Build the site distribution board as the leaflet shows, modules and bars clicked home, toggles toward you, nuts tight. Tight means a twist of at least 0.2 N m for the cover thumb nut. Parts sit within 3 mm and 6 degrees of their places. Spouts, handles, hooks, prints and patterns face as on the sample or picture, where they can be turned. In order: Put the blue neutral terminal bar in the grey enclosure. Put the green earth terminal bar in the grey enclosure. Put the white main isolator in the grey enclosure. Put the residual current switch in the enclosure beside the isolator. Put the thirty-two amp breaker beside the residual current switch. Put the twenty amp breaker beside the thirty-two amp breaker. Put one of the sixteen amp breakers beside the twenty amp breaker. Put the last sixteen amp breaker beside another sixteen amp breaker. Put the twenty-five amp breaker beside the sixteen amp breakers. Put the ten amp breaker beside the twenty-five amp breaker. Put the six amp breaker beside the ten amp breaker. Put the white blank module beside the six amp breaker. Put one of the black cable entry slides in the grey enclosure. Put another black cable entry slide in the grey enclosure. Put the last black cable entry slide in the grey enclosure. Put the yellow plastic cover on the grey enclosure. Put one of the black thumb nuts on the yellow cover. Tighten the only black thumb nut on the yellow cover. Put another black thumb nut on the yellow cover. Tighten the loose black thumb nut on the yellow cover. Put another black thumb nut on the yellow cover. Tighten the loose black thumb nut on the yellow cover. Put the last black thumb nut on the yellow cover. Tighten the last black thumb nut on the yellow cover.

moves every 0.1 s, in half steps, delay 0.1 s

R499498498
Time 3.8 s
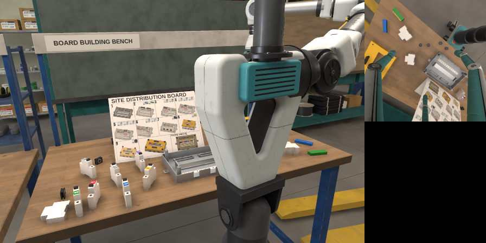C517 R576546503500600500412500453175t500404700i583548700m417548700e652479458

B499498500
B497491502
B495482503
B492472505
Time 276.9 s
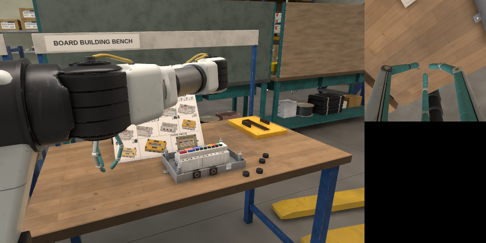C517 R430603446498600498583501444029t500473699i516509699m485509699e518522430

R428506482505424495500
R450504485503446496500
R471502491
hold
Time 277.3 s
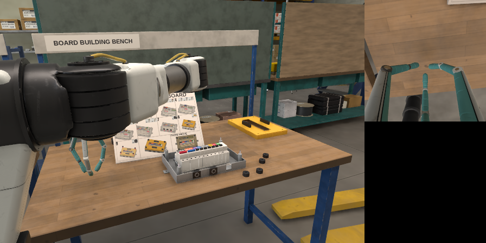C517 R421604444501600500597499476029t500473699i516509699m485509699e508522435

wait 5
R501498496
R501500496500498500500
hold
hold
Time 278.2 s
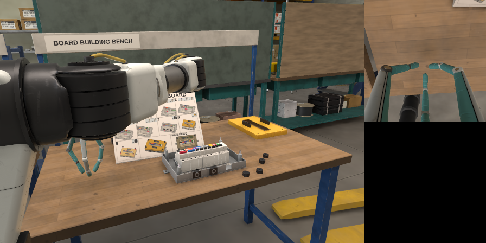C517 R421604444501600500598499479029t500473699i516509699m485509699e508522436

hold
hold
B500495506
B500486516
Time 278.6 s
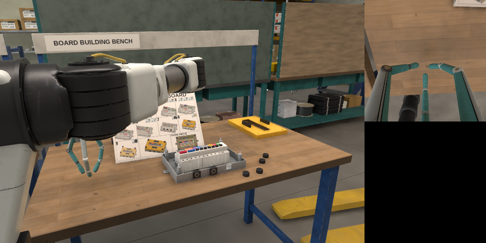C517 R420604444501600500598499479029t500473699i516509699m485509699e508522436

B501474528
B501464538
B502455548
B502448557
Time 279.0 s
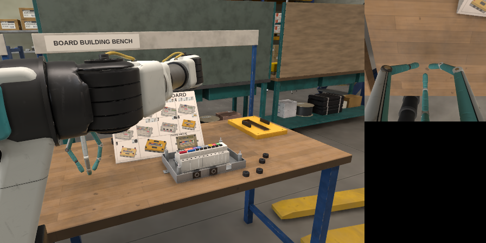C517 R420604448501600500599499490029t500473699i516509699m485509699e509522450

B503442564
R502498501 B504438569
B505435573
B505434574
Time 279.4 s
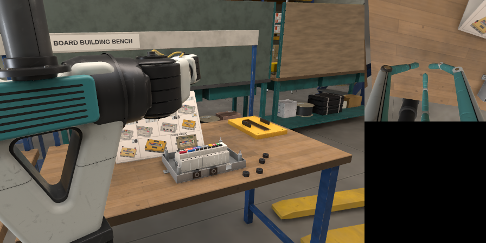C517 R419604457501600500600499510029t500473699i516509699m485509699e505522476

B505434574
B504435572
B504439568
B503445562
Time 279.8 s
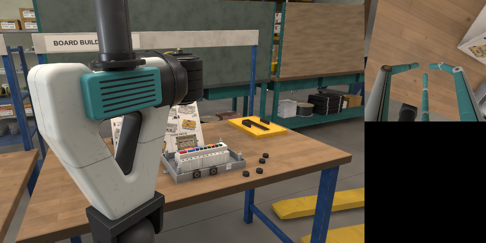C517 R415604465501600500595499531029t500473699i516509699m485509699e495522501

B503451554
B502459545
B501468535
B501479524
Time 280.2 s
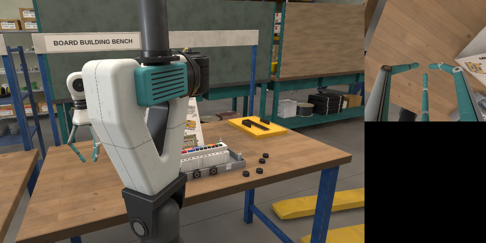C517 R412604471501600500590499543029t500473699i516509699m485509699e485522517

B500489513
hold
hold
hold
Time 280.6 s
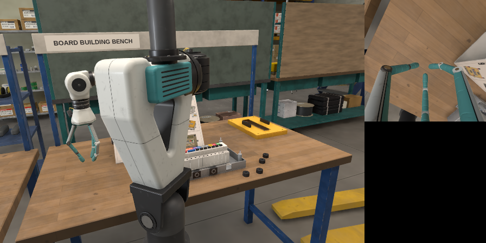C517 R411604470501600501589499546029t500473699i516509699m485509699e482522519

hold
hold
hold
hold
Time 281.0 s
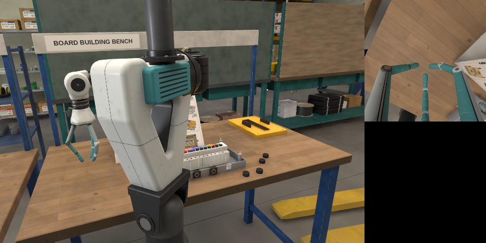C517 R411604471501600501589499545029t500473699i516509699m485509699e484522519

hold
hold
R500498500
R495498510
R488496526
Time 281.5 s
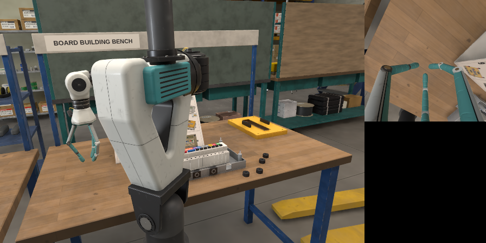C517 R411604471501600501589499546029t500473699i516509699m485509699e484522519

R476494555
R466492586
R452492616
R444492636500498500500
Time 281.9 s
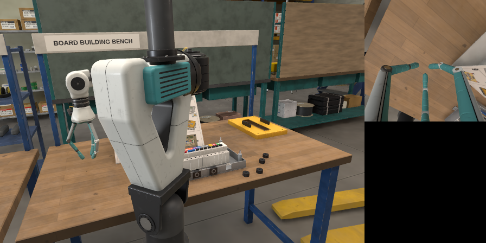C517 R407604480501600500589499546029t500473699i516509699m485509699e486522520

R442492646
R444494649
R452498646
R458502640
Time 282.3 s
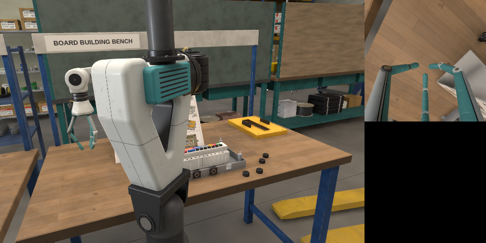C517 R398603503501600500589499546029t500473699i516509699m485509699e484523519

R462504634
R465504631503500503500
R467504627
R473504624
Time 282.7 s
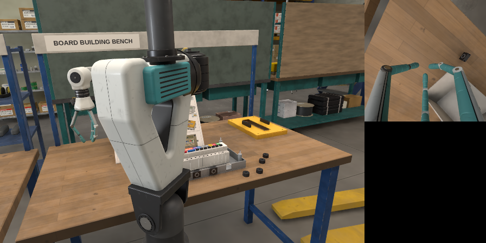C517 R392604525501600500589499546029t500473699i516509699m485509699e479524518

R488506611
R509506596
R534508576
R557508559501500502500
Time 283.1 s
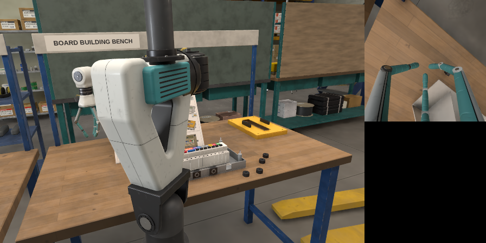C517 R390606542500600500589500546029t500473699i516509699m485509699e476525517

R572508546e554500519
R578508538
R577508534
R569506527
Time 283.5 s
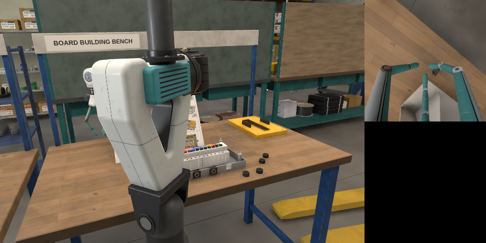C517 R400607550500600500589500546029t500473699i516509699m485509699e486525520

R555506521
R539502514
R524500506
hold
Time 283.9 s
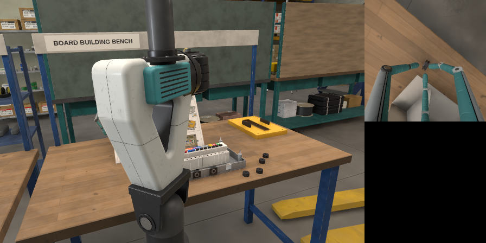C517 R409609554500600500589500546029t500473699i516509699m485509699e492525521

hold
hold
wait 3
R500500497
R502506499
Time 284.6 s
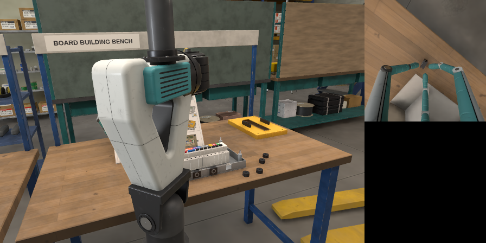C517 R410609555500600500589500546029t500473699i516509699m485509699e493525521

R502516499500498500500
R504526499
R503534497
R503538497
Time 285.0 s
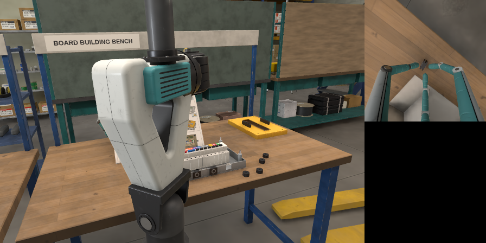C517 R410612555500600500588500547029t500473699i516509699m485509699e493526521

R500536497
R500530497
R499520496
R499512496
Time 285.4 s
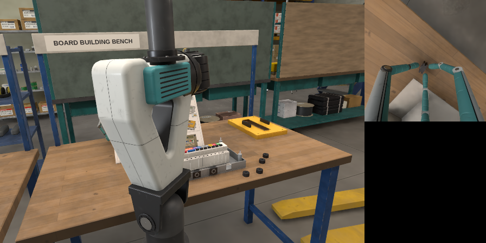C517 R410618555500600500588500547029t500473699i516509699m485509699e492529521

hold
hold
hold
hold
Rt500507500i494497501m505497501
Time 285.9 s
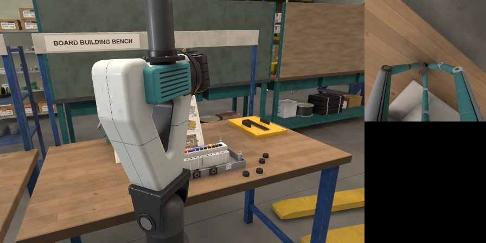C517 R410619555500600500588500547029t500473699i516509699m485509699e491529521

Rt500509499
Rt500509499i494497500m506496500
Rt500509498i494497499m506496499
Rt500509499i495497499m506497499
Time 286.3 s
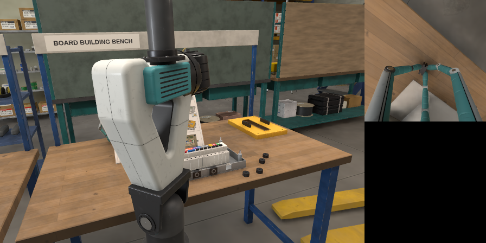C517 R410619555500600500588500547013t500483699i509506700m491506700e491529521

Rt500508499i493494498m507495499
Ri493492498m506494499
Ri493491497m506491498
Ri493489497m506490497
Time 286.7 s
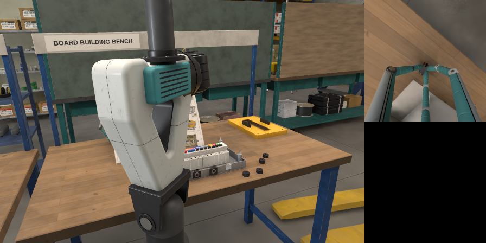C517 R410619555500600500588500547009t500484700i506505700m494505701e491529521

Ri493488496m506488496
Rm505489496
hold
hold
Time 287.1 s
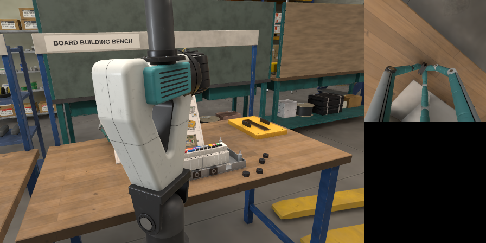C517 R410619555500600500588500547008t500481700i505502700m494502700e491529521

R502492496
R502486496
R499472496
R495460494
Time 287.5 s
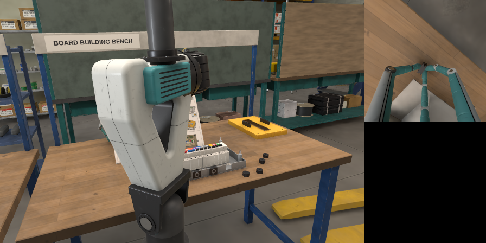C517 R410618555500600500588500547008t500481700i505502700m494501700e492529521

R481450487
R462448478
R434452464
R414460450
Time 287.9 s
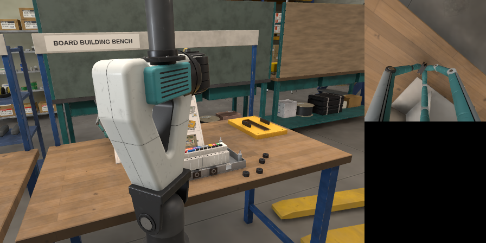C517 R405610552500600500588500547008t500481700i505502700m494501700e488526520

R408468434
R415470418502500499500
R443472395
R475474374
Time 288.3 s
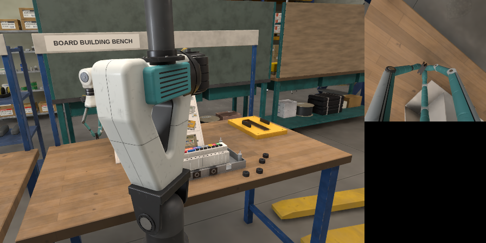C517 R391606541500600500588500547008t500481700i505502700m494501700e478524517

R507476353e526484509
R529476339498498501500
R538476331498494501500
R544478329497484500500
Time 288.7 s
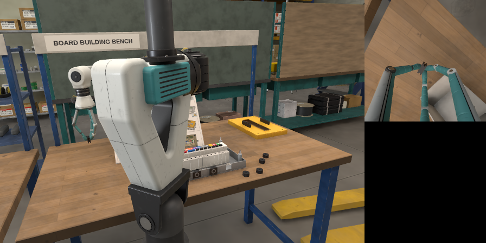C517 R393603518500600501588500548008t500481700i505502700m494501700e483522519

R540476330499464498500
R537474335499442498500
R531474338499416498500
R527474342499396498500
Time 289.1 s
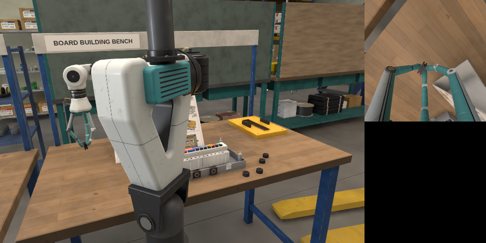C517 R399599492500600501572500569008t500481700i505502700m494501700e483520519

R525474343499384498500e464490489
R523474344499378498500e456488486
R523474344499376498500e446486481
R523474347499376498500
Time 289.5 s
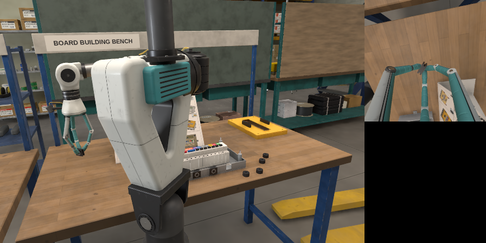C517 R403595468500600501517499599008t500481700i505502700m494501700e476518517

R521474357499386498500
R519478372499398498500
R515482402499422498500
R510488430497444500500
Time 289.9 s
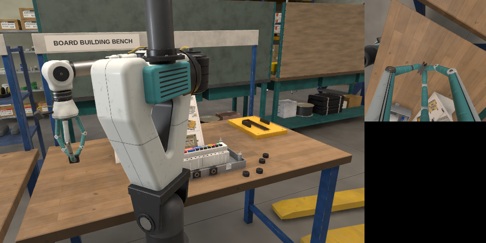C517 R405592447500600500460500592008t500481700i505502700m494501700e465517512

R507492459497468500500
hold
R502496490499494498500
hold
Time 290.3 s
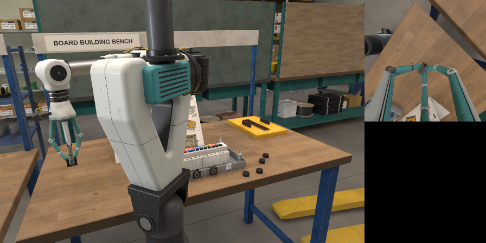C517 R406591443500600499448501585008t500481700i505502700m494501700e463517511

hold
hold
B500499500
B497497499
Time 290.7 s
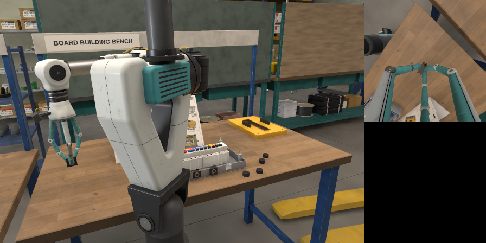C517 R406591443501600499447501585008t500481700i505502700m494501700e463517511

B491492498
B485486496
B479480494
R505498503 B473475492
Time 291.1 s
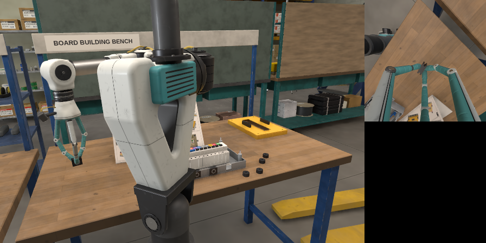C517 R414591445501600499449501586008t500481700i505502700m494501700e472517513

B467471491
B462467490
B457463489
B454459488
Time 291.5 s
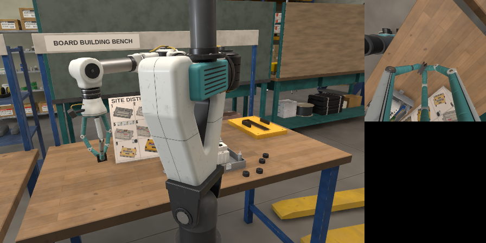C517 R437591451501600499451501587008t500481700i505502700m494501700e497517518

B451457487
B448455486
B446453485
B446452485
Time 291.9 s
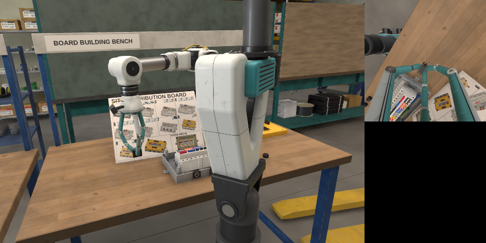C517 R468591459501600499455501589008t500481700i505502700m494501700e531517523

B446452485
B446452486
B447453486
B449455486
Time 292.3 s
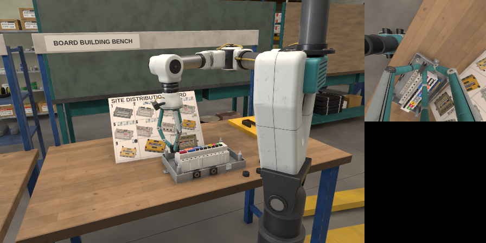C517 R501591466500600499458501591008t500481700i505502700m494501700e566517527

B452458487
B456461488
B461465489
B465469491
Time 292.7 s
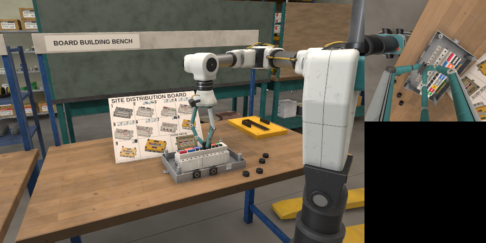C517 R530591471500600499462501592008t500481700i505502700m494501700e595517529

B470474492
B476479494
B483484495
B489489497
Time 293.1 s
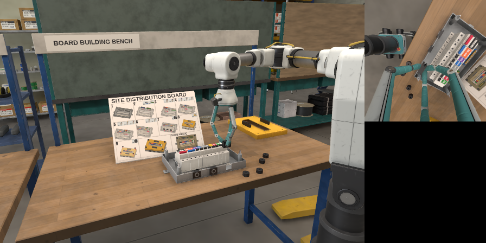C517 R545591472500600499463501593008t500481700i505502700m494501700e612517529

B494495498
hold
hold
hold
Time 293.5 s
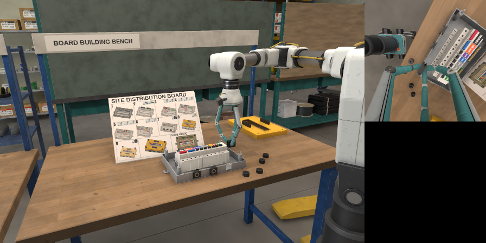C517 R547591472500600499464501593008t500481700i505502700m494501700e614517529

hold
hold
R503492500
R501490498
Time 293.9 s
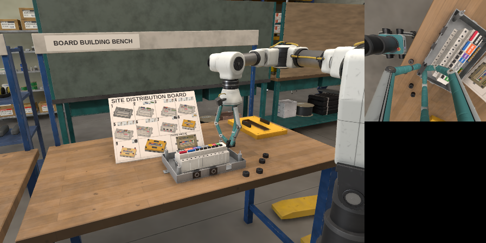C517 R547591473501600499464501593008t500481700i505502700m494501700e615517529

R498496499
R499510502
R498534503
R498558506
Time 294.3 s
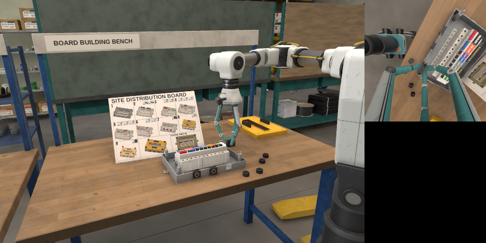C517 R547592473500600499464501593008t500481700i505502700m494501700e615518529

R498574506
R497578508
R498566503
R499548502
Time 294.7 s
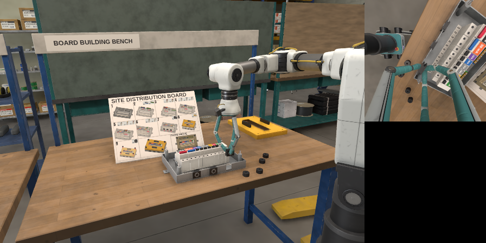C517 R546604475501600499464501593008t500481700i505502700m494501700e615524530

hold
R500512497
hold
hold
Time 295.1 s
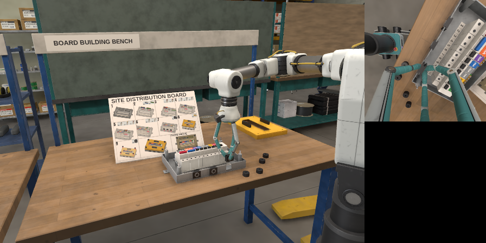C517 R546607475501600499464501593008t500481700i505502700m494501700e615526529

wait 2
R500498497497500500500
R497500498493498499500
R497504498490498500500
R497508498490496500500
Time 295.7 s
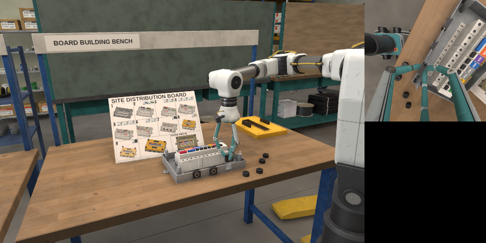C517 R546608475501600497463503593008t500481700i505502700m494501700e616527530

R498510496493498499500
R498512496
R500514497
R500514497
